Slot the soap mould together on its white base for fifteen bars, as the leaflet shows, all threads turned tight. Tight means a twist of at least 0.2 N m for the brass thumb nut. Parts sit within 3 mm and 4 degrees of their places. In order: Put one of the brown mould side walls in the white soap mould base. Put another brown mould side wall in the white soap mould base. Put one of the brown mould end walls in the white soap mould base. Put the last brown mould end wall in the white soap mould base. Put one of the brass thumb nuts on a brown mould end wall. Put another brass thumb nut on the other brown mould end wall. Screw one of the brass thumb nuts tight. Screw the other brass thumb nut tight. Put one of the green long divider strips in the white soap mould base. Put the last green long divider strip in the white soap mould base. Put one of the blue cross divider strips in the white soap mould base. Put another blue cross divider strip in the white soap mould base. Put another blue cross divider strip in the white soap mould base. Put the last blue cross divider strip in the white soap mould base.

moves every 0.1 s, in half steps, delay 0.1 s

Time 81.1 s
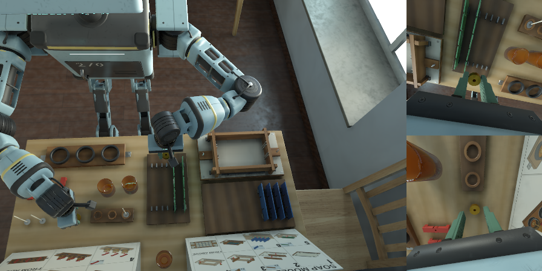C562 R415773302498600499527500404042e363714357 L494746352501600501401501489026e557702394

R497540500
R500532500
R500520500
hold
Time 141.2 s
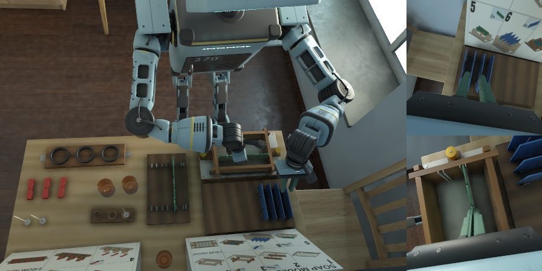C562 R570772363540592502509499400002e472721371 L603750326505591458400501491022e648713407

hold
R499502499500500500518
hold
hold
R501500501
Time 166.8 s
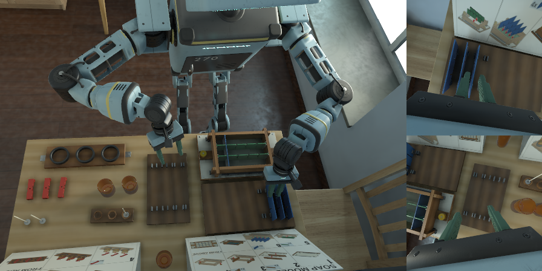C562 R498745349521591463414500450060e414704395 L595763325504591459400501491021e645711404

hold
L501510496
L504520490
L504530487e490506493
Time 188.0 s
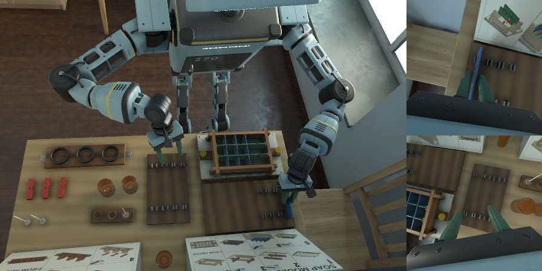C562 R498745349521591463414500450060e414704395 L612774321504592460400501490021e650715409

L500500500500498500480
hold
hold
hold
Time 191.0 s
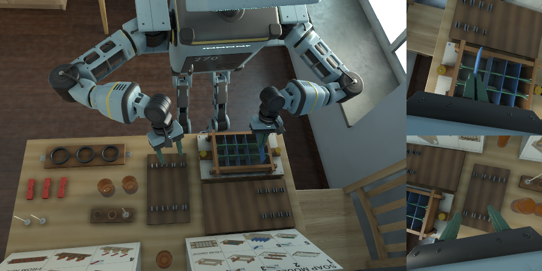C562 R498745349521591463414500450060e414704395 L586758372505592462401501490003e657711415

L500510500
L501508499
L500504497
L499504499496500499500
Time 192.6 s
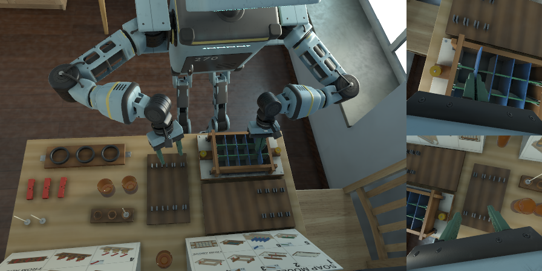C562 R498745349521591463414500450060e414704395 L586766371505592460401501490003e657715416

L500510500
L500512500
L500512500
L500510500
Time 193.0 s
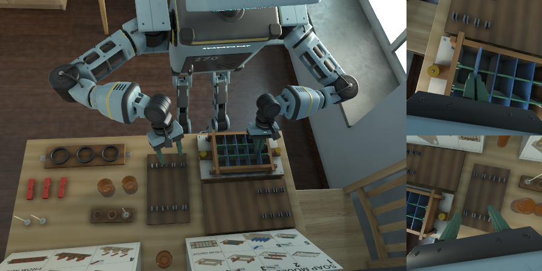C562 R498745349521591463414500450060e414704395 L586769371505592460401500490003e657717417

L500510500
L501512501
L501512501
L500510500
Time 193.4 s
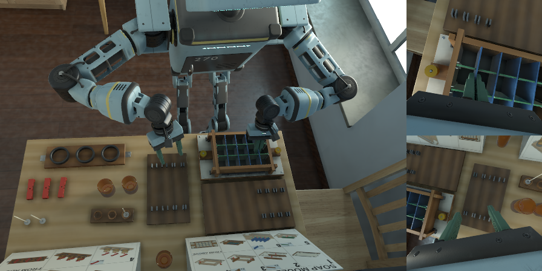C562 R498745349521591463414500450060e414704395 L586771372505592460401500490003e657718417

L500506500
hold
hold
L500500500
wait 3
L500500500500500500518
hold
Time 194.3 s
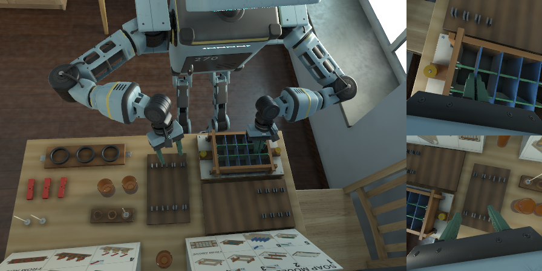C562 R498745349521591463414500450060e414704395 L586772371505591460401500490003e657719417

hold
hold
L500496503
L499482510
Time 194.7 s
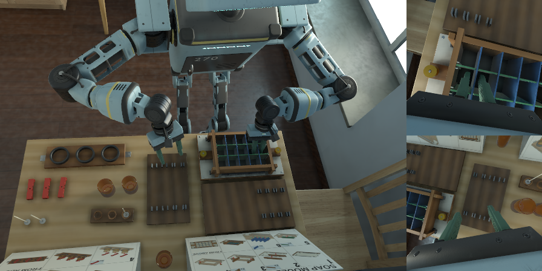C562 R498745349521591463414500450060e414704395 L586772371505591460401501490021e657719417

L498464517
L498446523
L497434524
L497432524
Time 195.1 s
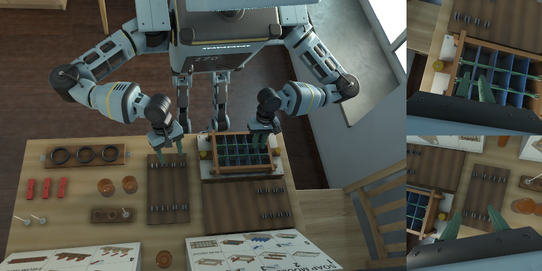C562 R498745349521591463414500450060e414704395 L585762376504591460401500490021e658716417

L498436520e500464489
L498450514
L497466509
L500486503
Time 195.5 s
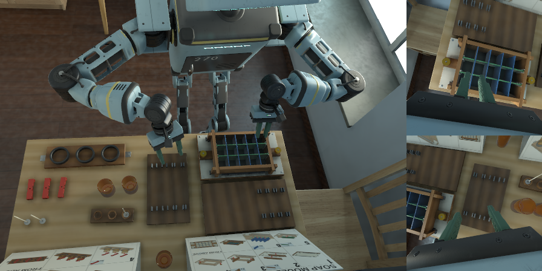C562 R498745349521591463414500450060e414704395 L585750379504591460401500490021e658709415

hold
hold
hold
hold
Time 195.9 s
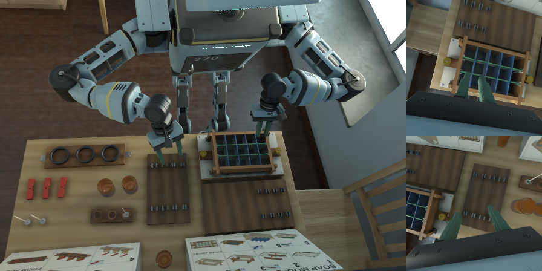C562 R498745349521591463414500450060e414704395 L585749380504591460401500490021e658708415

hold
hold
hold
hold
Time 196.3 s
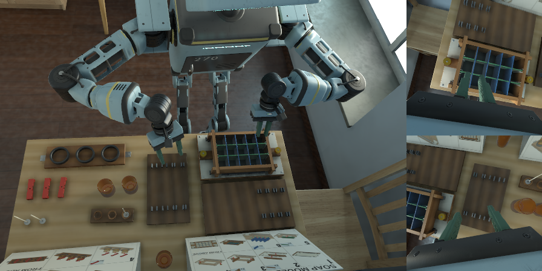C562 R498745349521591463414500450060e414704395 L585749380505591460401500490021e658708415

done
